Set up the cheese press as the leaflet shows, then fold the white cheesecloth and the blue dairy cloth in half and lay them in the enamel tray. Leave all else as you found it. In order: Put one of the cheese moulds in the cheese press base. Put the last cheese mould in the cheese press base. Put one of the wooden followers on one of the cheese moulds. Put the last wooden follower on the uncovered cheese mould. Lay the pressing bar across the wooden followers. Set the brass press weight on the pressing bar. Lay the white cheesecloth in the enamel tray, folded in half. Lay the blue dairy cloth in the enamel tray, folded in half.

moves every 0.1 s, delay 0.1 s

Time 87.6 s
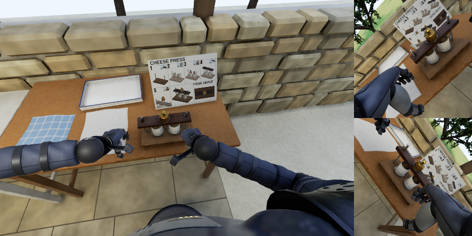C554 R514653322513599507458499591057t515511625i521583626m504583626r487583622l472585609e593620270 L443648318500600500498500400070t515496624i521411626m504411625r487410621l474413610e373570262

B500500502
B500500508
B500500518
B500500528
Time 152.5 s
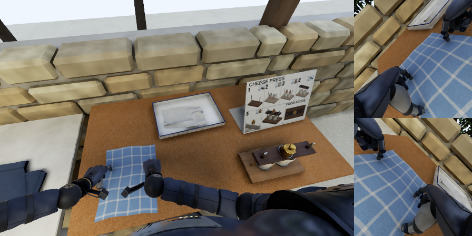C554 R469685300500600500467500594051t515502625i515592625m506543574r490540566l479539559e557633259 L418685293500600499491499400051t515499625i515408625m507457574r490459566l479461559e368582234

R500504499 L500504500
hold
hold
Lt501500500
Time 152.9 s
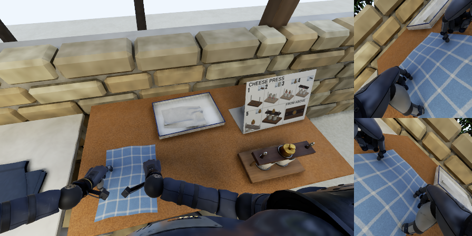C554 R468686300499600499466500594051t515502624i515592625m506543574r490540566l479539559e556633259 L418686294500600499491499400051t514499625i514408625m507457574r490459566l479461559e368583235

Rt501499500 Li501499501
Rt501504500i500495500 Lt501497500i501505501
R501504500i500494500 Lt501496500
Rt501505500i500494500 Li500504500
Rt501506500i500493500 Lt500496500
Lt500495500i500504500
Ri500493501
Rt500502501i500493501 Li501505500
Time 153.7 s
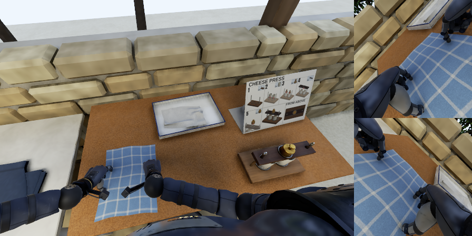C554 R469686300499600499466500594049t514502624i515588625m506543574r490540566l479539559e556633259 L418686294500600500491500400049t515497624i514409625m507457574r490459566l479461559e368583235

Lt501495500i501506500
Ri501495500
Rt501500500 Li500503500
Lt500494500
Ri500495500
